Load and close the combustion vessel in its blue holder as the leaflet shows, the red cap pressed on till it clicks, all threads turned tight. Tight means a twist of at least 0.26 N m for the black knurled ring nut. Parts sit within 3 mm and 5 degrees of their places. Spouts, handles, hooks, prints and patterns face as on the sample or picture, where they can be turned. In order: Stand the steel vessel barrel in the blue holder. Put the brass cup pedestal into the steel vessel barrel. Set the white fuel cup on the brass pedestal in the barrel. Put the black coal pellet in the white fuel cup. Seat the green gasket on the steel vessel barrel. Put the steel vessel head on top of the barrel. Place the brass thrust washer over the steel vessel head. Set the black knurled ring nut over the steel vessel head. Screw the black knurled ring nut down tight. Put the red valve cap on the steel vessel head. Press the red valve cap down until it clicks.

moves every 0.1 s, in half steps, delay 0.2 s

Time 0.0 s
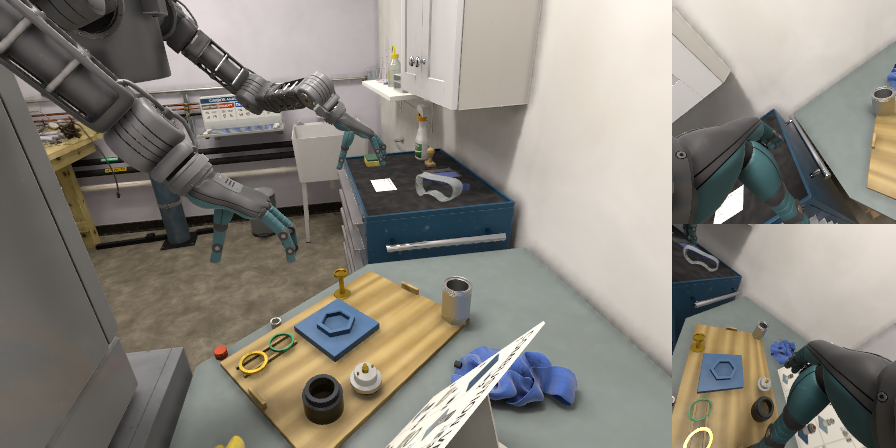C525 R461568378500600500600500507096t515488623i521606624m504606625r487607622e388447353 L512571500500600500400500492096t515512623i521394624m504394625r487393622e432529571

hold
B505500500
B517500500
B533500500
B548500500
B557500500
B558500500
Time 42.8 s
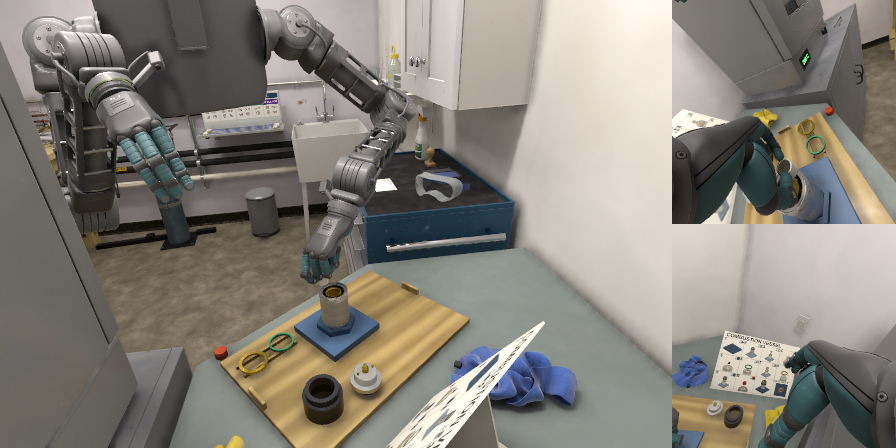C525 R439537379533595501543486411096t515488623i521606624m504606625r487607622e365565432 L487607414500600500562500579009t518471607i518437608m506456567r490459560e536541513

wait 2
L500500500
hold
L500502500502500499500
L502506499508500497500
L502512499507500495500
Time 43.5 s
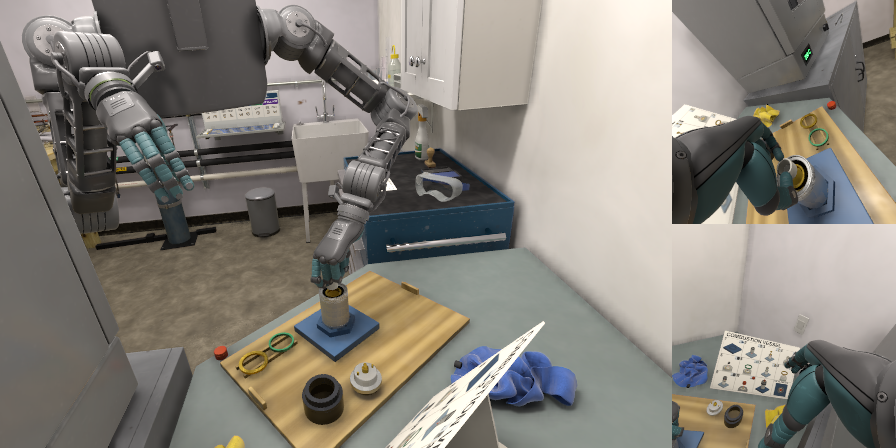C525 R439537379533595501543486411096t515488623i521606624m504606625r487607622e365565432 L490609413500600500562500579009t518471607i518437608m506456567r490459560e536541513

L499518498
L498520501502500499500
L500518500
L502512499t498498498i500504499m500500499r500499499
hold
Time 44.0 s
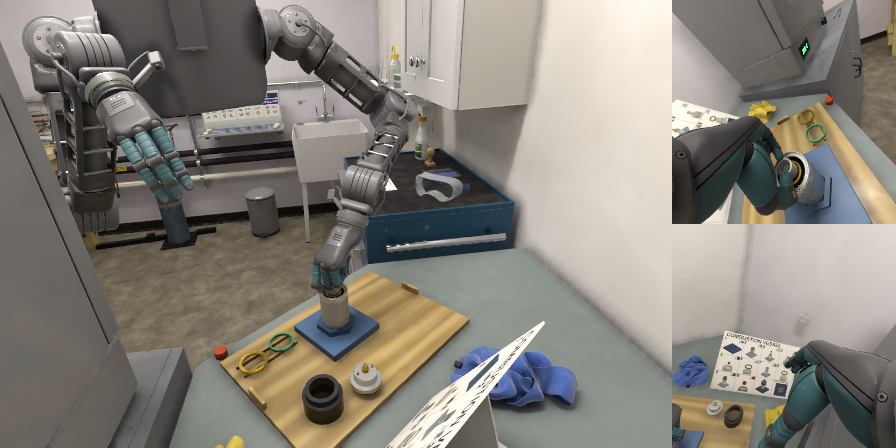C525 R439537379533595501543486411096t515488623i521606624m504606625r487607622e365565432 L491613413502600504562496579009t518471607i518437608m506456567r490459560e535542511

L500502500
hold
hold
Lt500499499i500502499
Lt501500500i500501500
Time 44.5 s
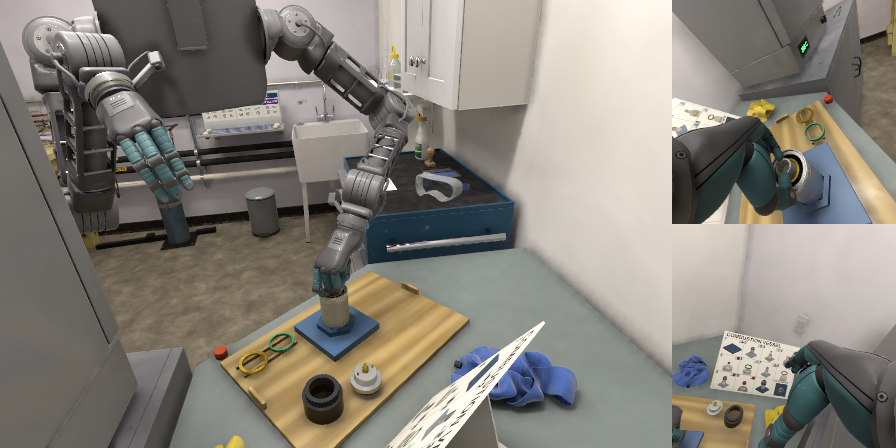C525 R439537379533595501543486411096t515488623i521606624m504606625r487607622e365565432 L491614413502600504562496579009t517471606i518436608m506456566r490458559e535543511

Lt500502500i500498500
Lt499505502i499496500
Lt499505500i500496500
Lt500502500i500496500m500500501r500500501
Lm500500504r500501504
Li500499499m500500506r500501505
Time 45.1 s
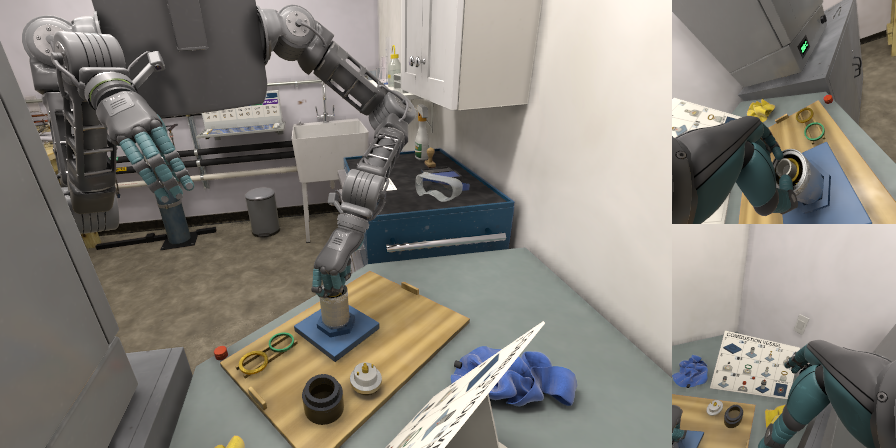C525 R439537379533595501543486411096t515488623i521606624m504606625r487607622e365565432 L491614413502600504562496579015t516475607i517433608m506456566r490458559e535543511

Lm500500506r500501505
Lm500500504r500501503
Lr500501502
L500498500m500500501
L502490499m500500501
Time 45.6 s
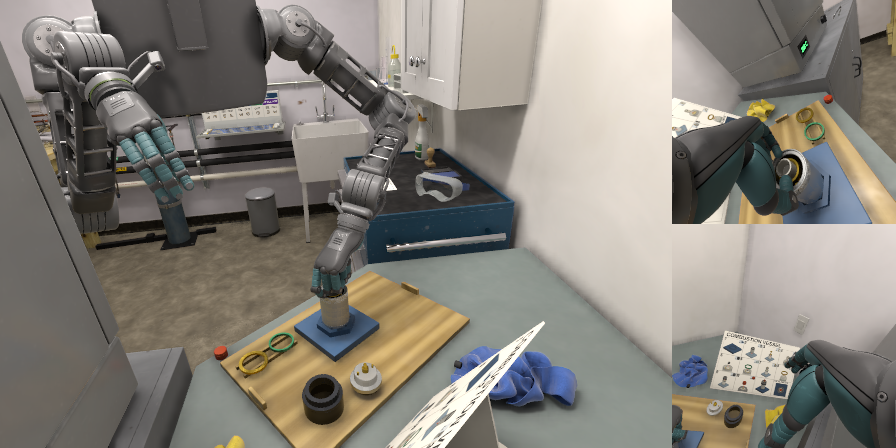C525 R439537379533595501543486411096t515488623i521606624m504606625r487607622e365565432 L491614413502600504562496579016t517475607i517431607m506456573r490459565e535543511

L504478499497500499500
L518474492494500494500t500499499i500501500
L540480482488500489500t500497499i500503499m500500498r500500498
L564496470483500482500t500499500i500501500m499500500r500500501
L580510462478500480500t500497499i500503499m500500498r500500499
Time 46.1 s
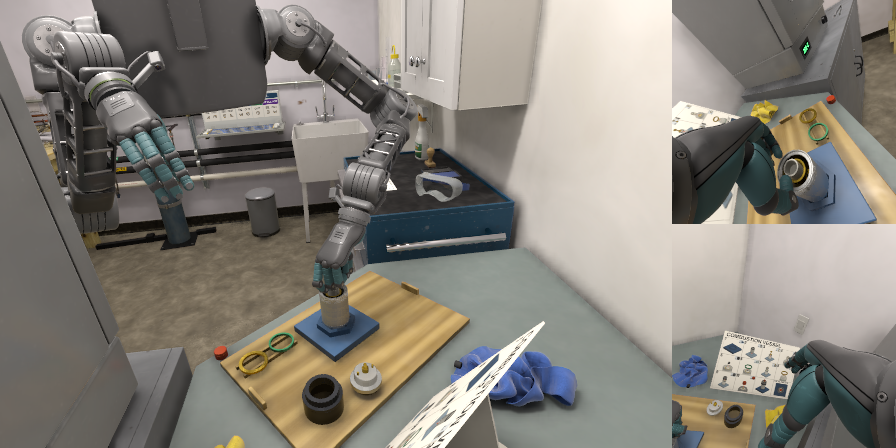C525 R439537379533595501543486411096t515488623i521606624m504606625r487607622e365565432 L493610412504600501562496579015t517474606i517431607m506456574r490460566e536542512

L589522457477498476500t500501501i500499501m500500501r500500501
L591528456475498477500t500499500i500502500m501500500
L589534457474500475500t500502501i500499501m500500502r500500501
L589536457474500475500t500498499i500503499m499500500r500500499
L587540459476500474500t501500500i500500501m500500501r500500501
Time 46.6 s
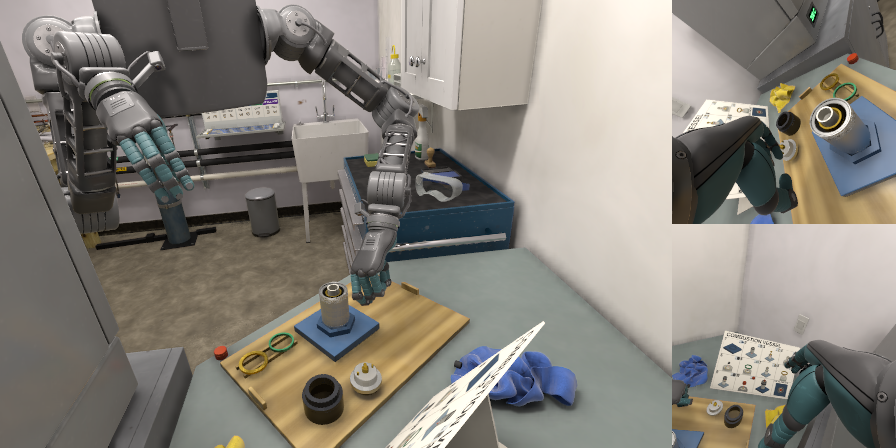C525 R439537379533595501543486411096t515488623i521606624m504606625r487607622e365565432 L514614402522596483561500579013t517473606i517433607m507457573r490460565e537540511

L587544457475500477500
L586548460475500477500i500499500r500500501
L584552461475500477500
L574554464477500476500
L561554468480500479500
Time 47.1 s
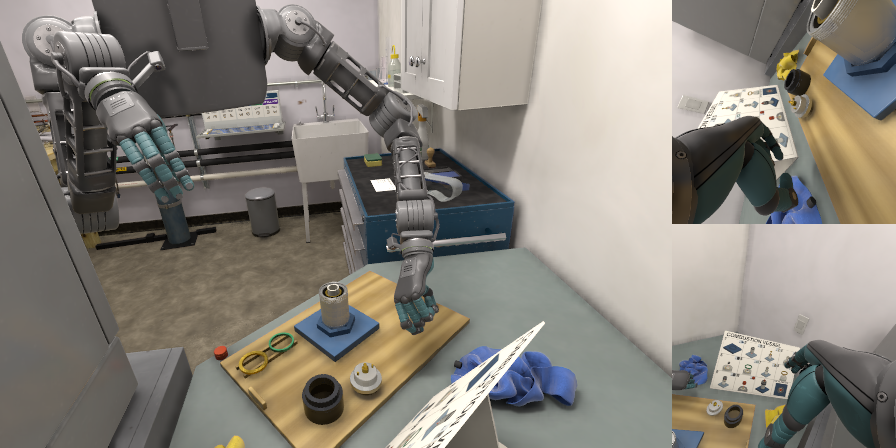C525 R439537379533595501543486411096t515488623i521606624m504606625r487607622e365565432 L537624391541583463561504579012t518472606i517434608m507457574r490460566e535543507

L543548479484498484500
L528538488490498489500
L509526497494500494500
L503512497
hold
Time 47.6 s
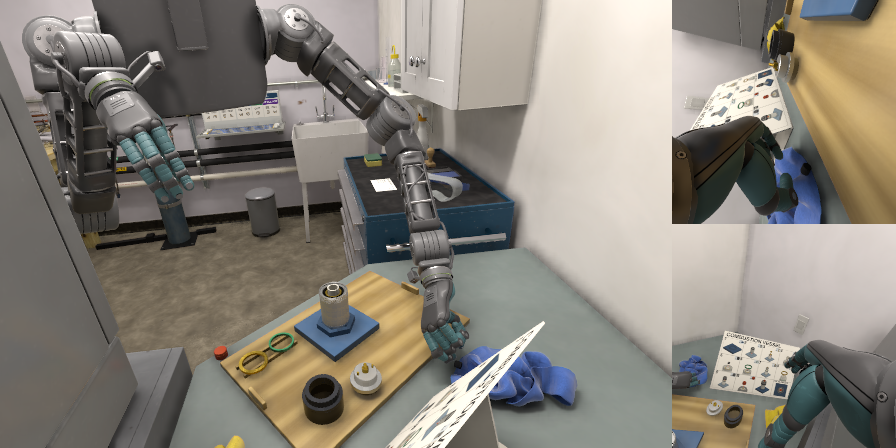C525 R439537379533595501543486411096t515488623i521606624m504606625r487607622e365565432 L550636385553571453562506578012t518472606i517433607m507457574r490460566e531544494

L500500500
hold
hold
L501508497504498499500
L502520499507496495500
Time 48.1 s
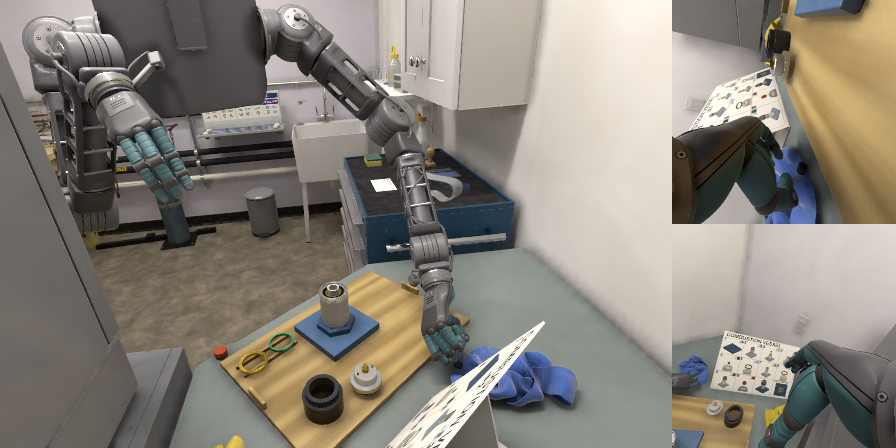C525 R439537379533595501543486411096t515488623i521606624m504606625r487607622e365565432 L550636385553570452562506578012t518472606i517433607m507457574r490460566e531544493

L498528501507496495500
L499530503505498496500
L500526500
L502518499
L500510500
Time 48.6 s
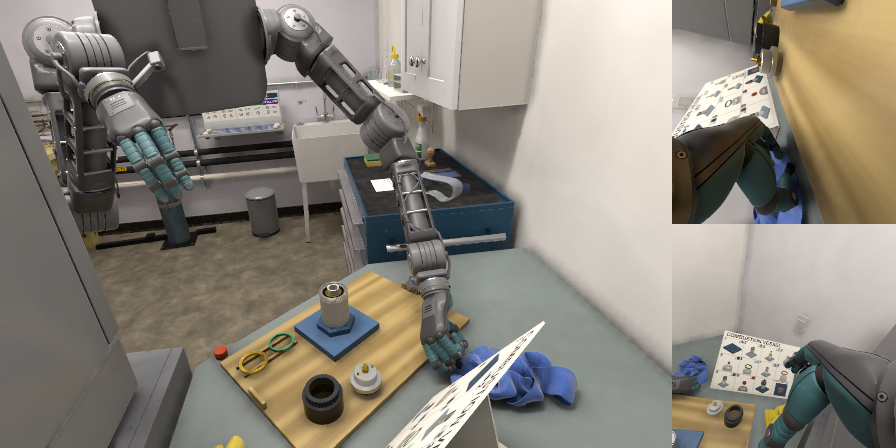C525 R439537379533595501543486411096t515488623i521606624m504606625r487607622e365565432 L550642385556571456561501579012t518472606i517433607m507457574r490460566e527547490

hold
hold
Lt500495500i501504500
hold
Li500504500
L500500500i500504500
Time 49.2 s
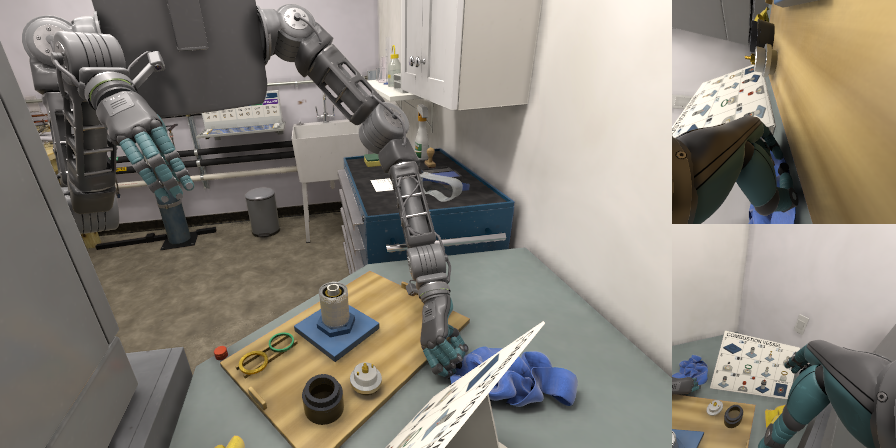C525 R439537379533595501543486411096t515488623i521606624m504606625r487607622e365565432 L550644385556571456561501579012t518472606i518434607m507457574r490460566e526547488

Li500504501
Lt500499500i501504500
Lt500498500i501505500
Lt500497500i501505500
Lt500500499i500501499
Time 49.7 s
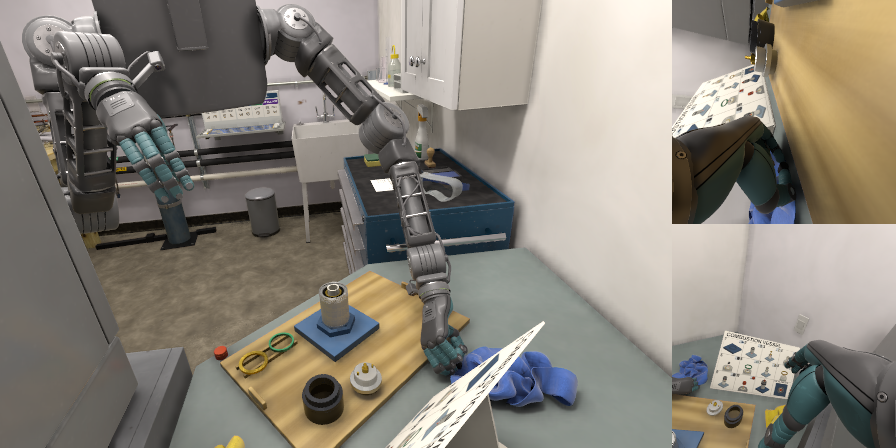C525 R439537379533595501543486411096t515488623i521606624m504606625r487607622e365565432 L550644385556571457561501580004t518467606i518440608m507457574r490460566e526547488

Lt500497498i500503498m500500497r500500497
Lt500496498i500504498
Lm500500497r500500497
Lm500500497r500500497
Lm500500497r500500497
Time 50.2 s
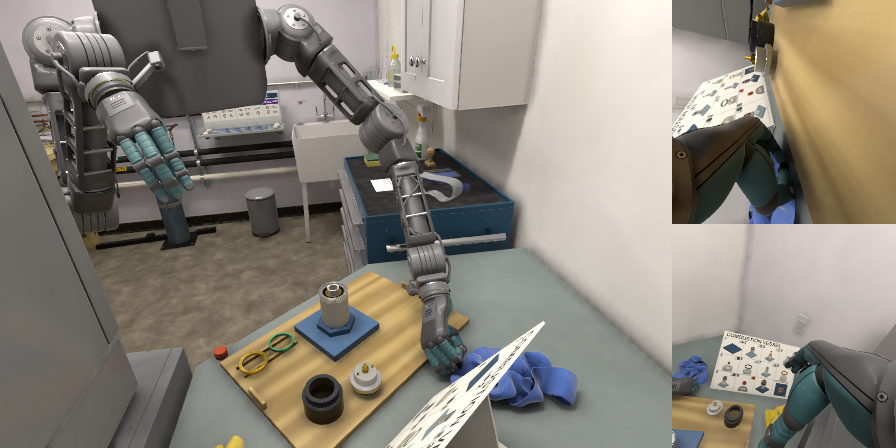C525 R439537379533595501543486411096t515488623i521606624m504606625r487607622e365565432 L550644385556571457561501580002t517467606i518442608m507456572r490460564e526547488

Lm500500497
Lm500500497r500499498
L500494500
L500486500
L500478500499498504500
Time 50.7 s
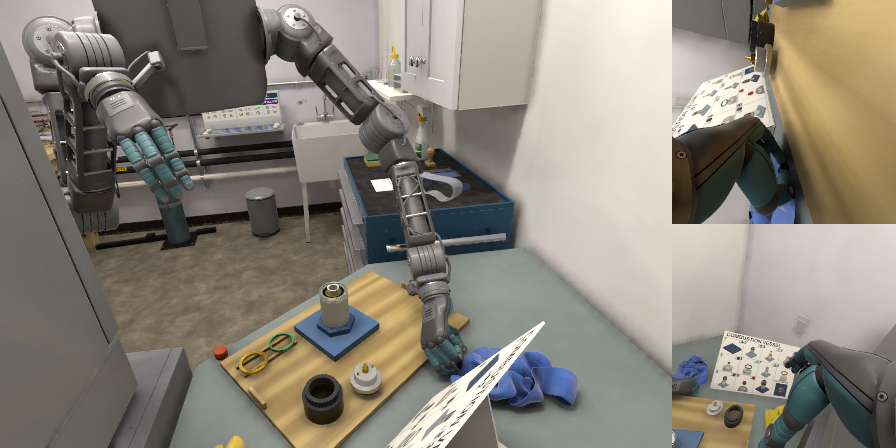C525 R439537379533595501543486411096t515488623i521606624m504606625r487607622e365565432 L550644385556571457561501580002t517467607i518442608m507456567r490459560e526547488

L498476501499498511500
L495476504499498515500
L494478506500496519500
L487480511500496525500
L481480513500494532500
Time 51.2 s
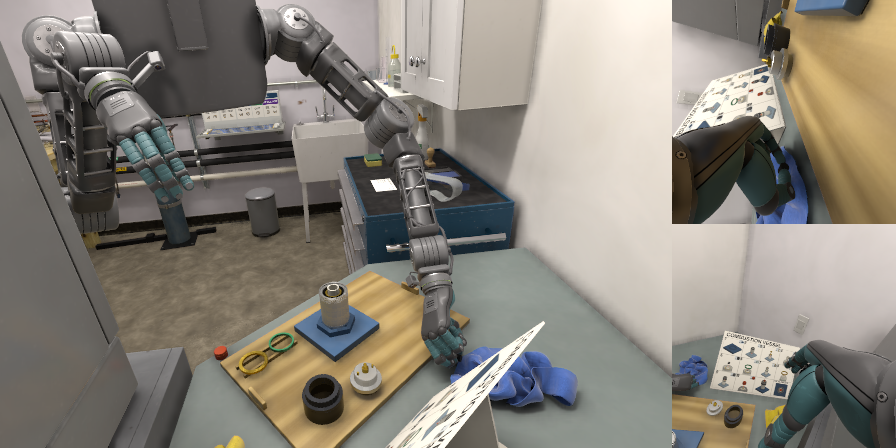C525 R439537379533595501543486411096t515488623i521606624m504606625r487607622e365565432 L550638385551574457559506580002t517467607i518443608m507456567r490459560e530545491

L481480517501492534500
L474484522502492537500
L470486523503492539500
L472486522503492539500
L472488524503490539500
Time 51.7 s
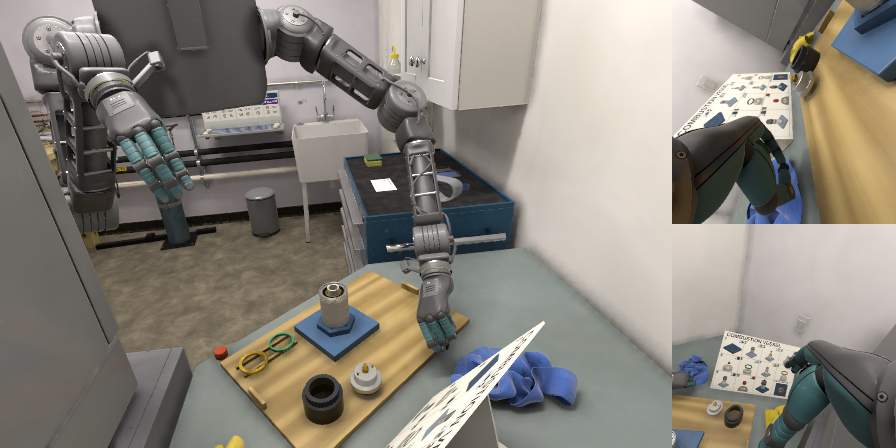C525 R439537379533595501543486411096t515488623i521606624m504606625r487607622e365565432 L543634389531586460550521584002t517467607i518443608m507456567r490459560e538535492

L472490524505490540500
L472490522505490540500
L471490521507490538500
L469494521507490540500
L470494523509490539500
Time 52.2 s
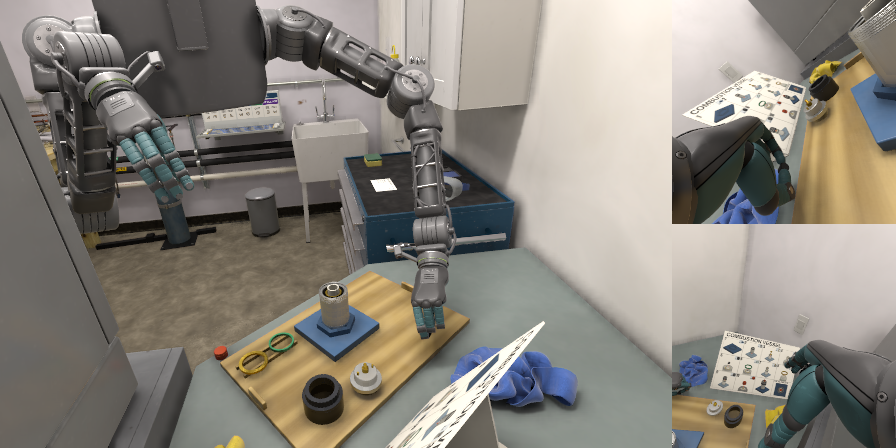C525 R439537379533595501543486411096t515488623i521606624m504606625r487607622e365565432 L535632395503593464533533588002t517467607i518443608m507456567r490459560e543527490

L471494521509490539500
L470496523511490538500
L470498523511490538500
L469498521511490537500
L470500523511490537500
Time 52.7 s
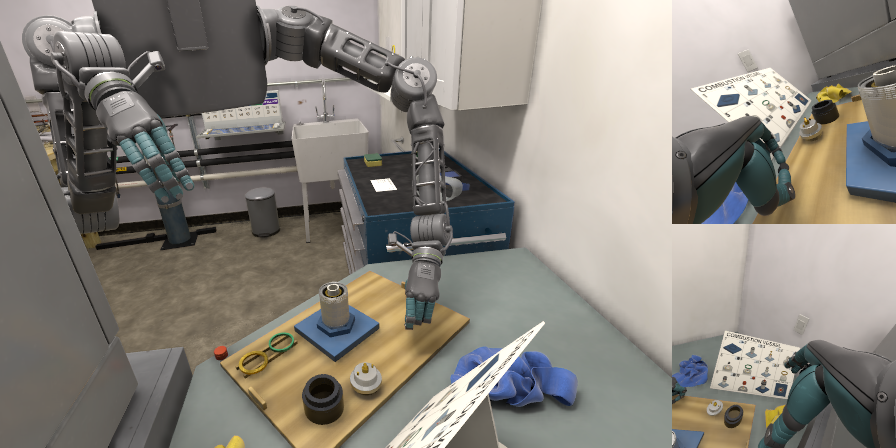C525 R439537379533595501543486411096t515488623i521606624m504606625r487607622e365565432 L527630400477593470516534593002t517467607i518443608m507456567r490459560e544523489

L470502523513492538500
L469502521515492537500
L470502519515492537500e495506498
L469504521515492537500e494514508
L471506525517492537500
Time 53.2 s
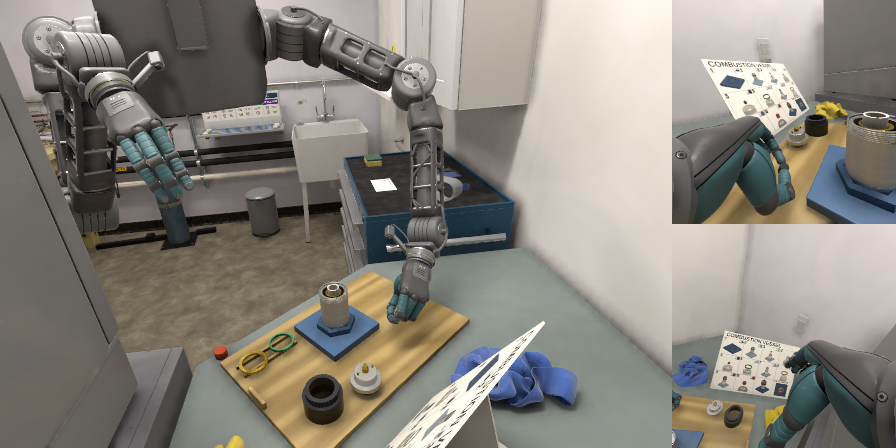C525 R439537379533595501543486411096t515488623i521606624m504606625r487607622e365565432 L518630407448582477496525597002t517467607i518443608m507456567r490459560e544522487

L472508522516494535500
L474510517515494531500e490518495
L479512514510496524500e489522499
L486516509508498516500
L496512501505498509500
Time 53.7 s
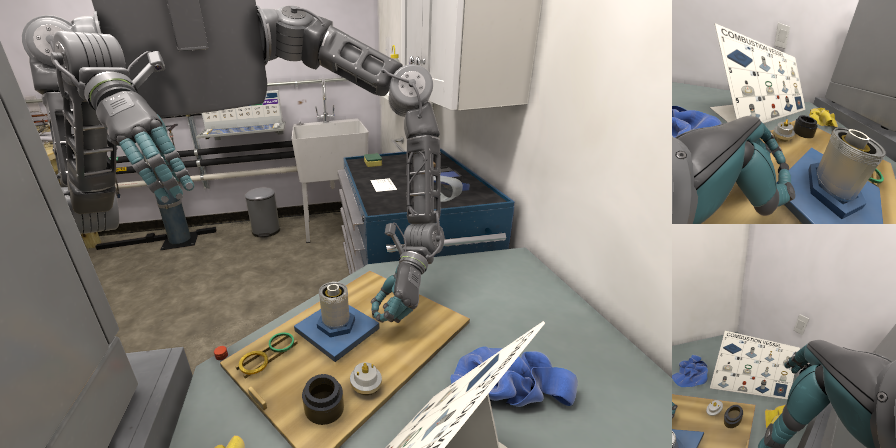C525 R439537379533595501543486411096t515488623i521606624m504606625r487607622e365565432 L510631412427566482485510598002t517467607i518443608m507456567r490459560e542526487

hold
hold
hold
hold
L497506499
L497514497501500502500
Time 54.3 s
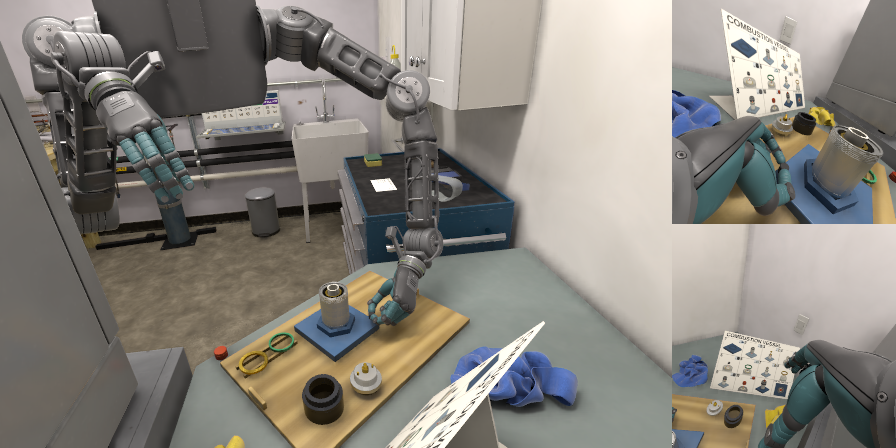C525 R439537379533595501543486411096t515488623i521606624m504606625r487607622e365565432 L509633413424562484484506598002t517467607i518443608m507456567r490459560e540529486

L495516498
L499514498
L501508502
hold
hold
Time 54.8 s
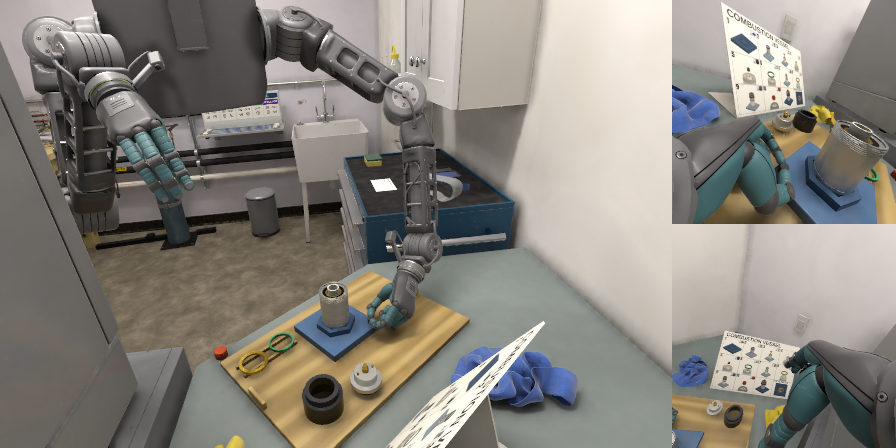C525 R439537379533595501543486411096t515488623i521606624m504606625r487607622e365565432 L508636412423562484484505599002t517467607i518443608m507456567r490459560e538531485

Lt500497499i500503499
Lt500499500i500501500
L500502500t500501500i500499500
Lt500504500i500497500
Lt500506500i499495499
Lt500508500i499490499m500500503r500501503
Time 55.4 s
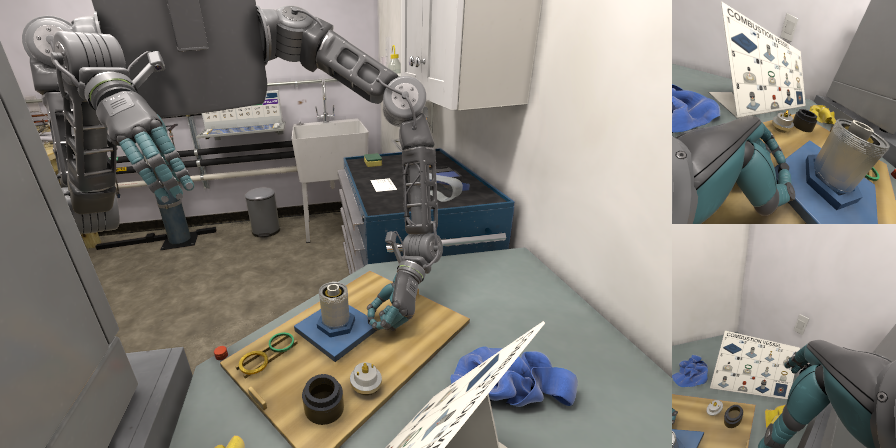C525 R439537379533595501543486411096t515488623i521606624m504606625r487607622e365565432 L508636413423562484484505599002t517467607i518442609m507456567r490459560e538532485

Lt500503499i499493499m500500505r500501505
Li500496500m500500506r500501505
Lt500498500
Li500501500m499500503r500500502
hold
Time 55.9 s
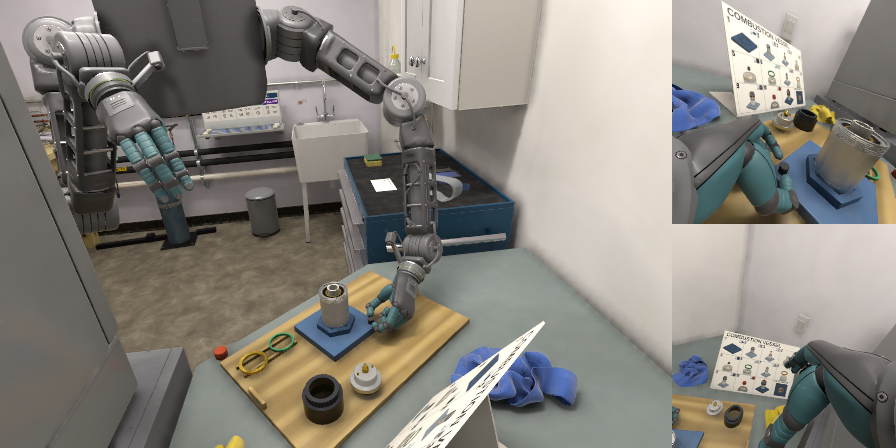C525 R439537379533595501543486411096t515488623i521606624m504606625r487607622e365565432 L508636413423562484484505599014t517474606i517433608m507457571r490460564e538532485

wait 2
L500498500
L500496500
L500490500
L500484500499502498500
L500484500497504491500
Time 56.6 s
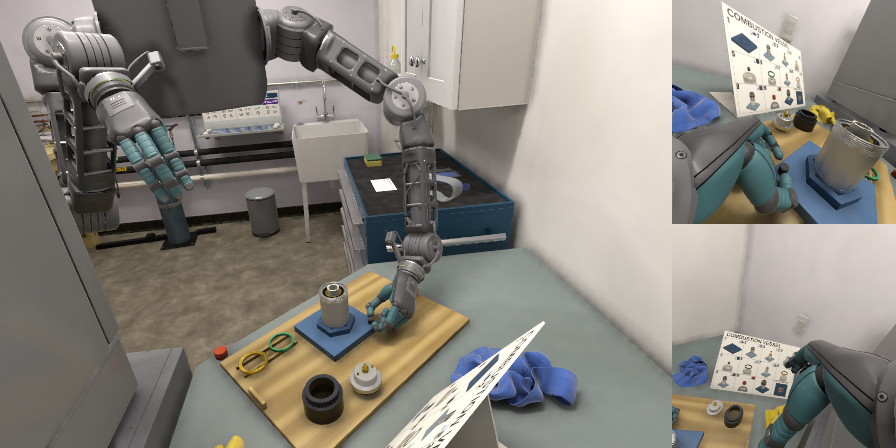C525 R439537379533595501543486411096t515488623i521606624m504606625r487607622e365565432 L508636413423562484484505598012t517472607i517433608m506457574r490460566e538531485

L498490501495506485500
L498494501495506479500
L497494499493508473500
L499490498491512469500
L497490499493514467500
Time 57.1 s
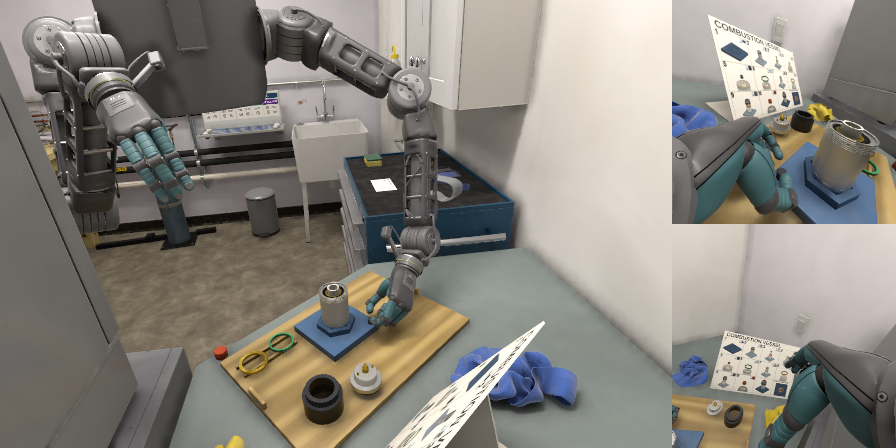C525 R439537379533595501543486411096t515488623i521606624m504606625r487607622e365565432 L508633413430570485488510599012t517472607i517433608m506457574r490460566e541528487

L498490501492514465500
L496490501494516464500
L498492501494516464500
L499492496495516466500
L497494499496516465500
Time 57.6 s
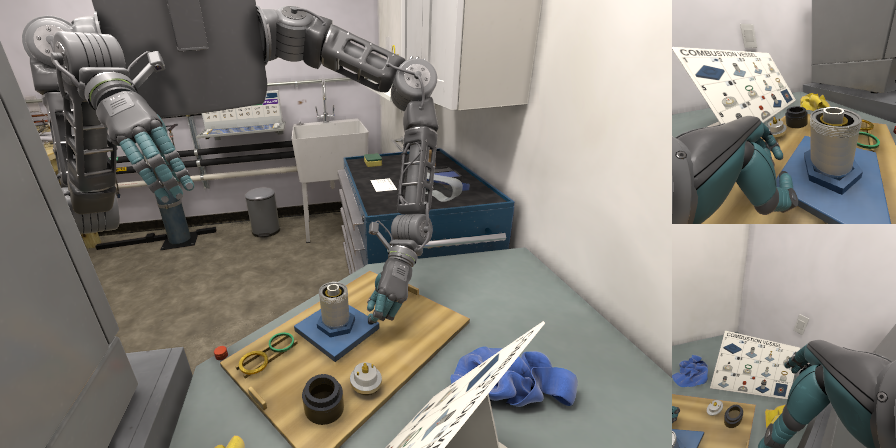C525 R439537379533595501543486411096t515488623i521606624m504606625r487607622e365565432 L508632413452587487505517598012t517472607i517434608m506457574r490460566e545523492

L496494501498516465500
L496494501498518465500
L498494501499518466500
L499494498500516470500
L499494498500512475500
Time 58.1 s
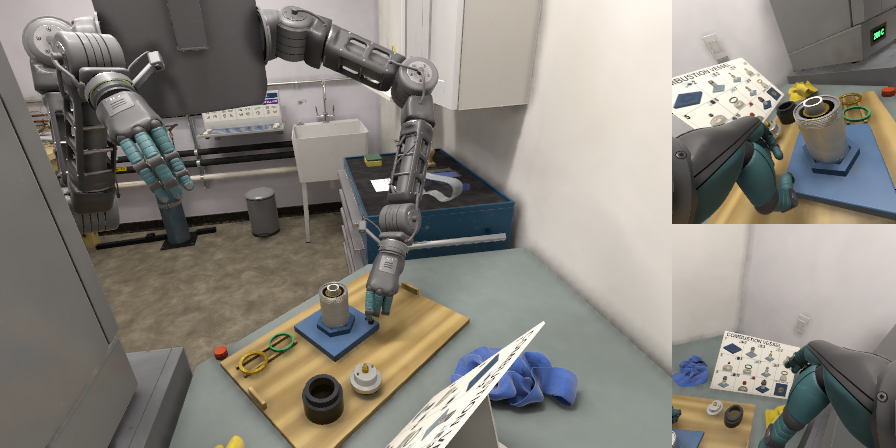C525 R439537379533595501543486411096t515488623i521606624m504606625r487607622e365565432 L509631412477597490522516596012t517472607i517434608m506457574r490460566e547523498

L499496498500510481500
L498498501502506487500
L500498500502504493500
L500500500
hold
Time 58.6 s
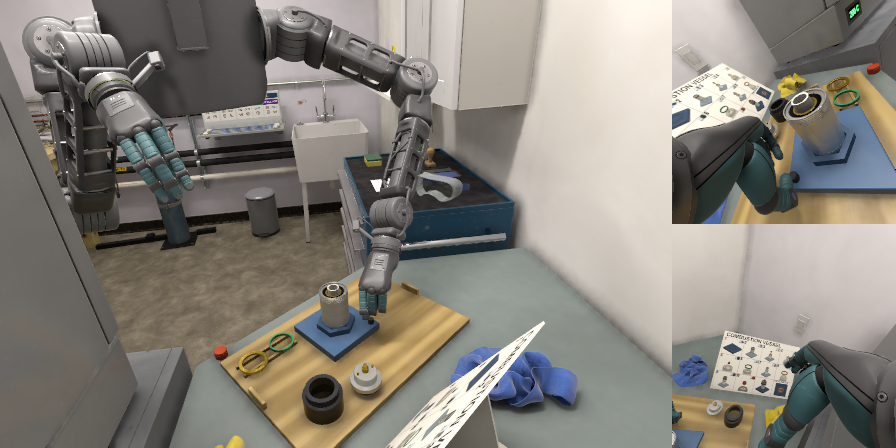C525 R439537379533595501543486411096t515488623i521606624m504606625r487607622e365565432 L510629412496600492535509593012t517472607i517434608m506457574r490460566e547523499

hold
hold
L500514500
L499528498
L499534498
L499528498
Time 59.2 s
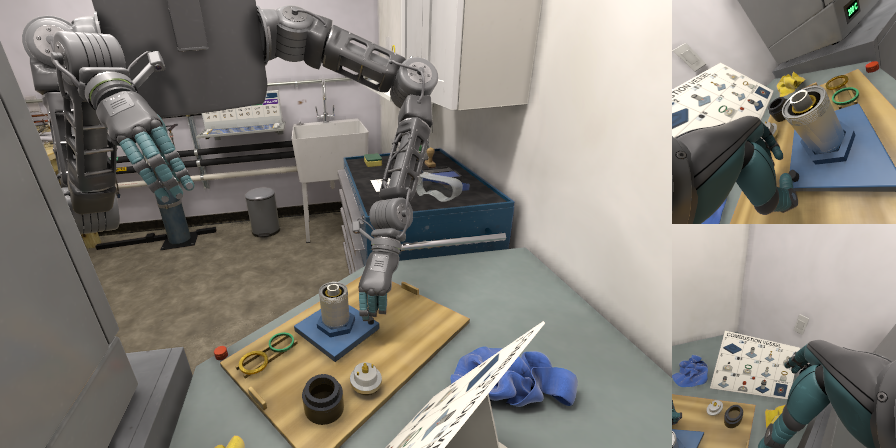C525 R439537379533595501543486411096t515488623i521606624m504606625r487607622e365565432 L510631412497600492536509593012t517472607i517434608m506457574r490460566e546523499

L501518502
hold
hold
Lt500496500i500505500
hold
hold
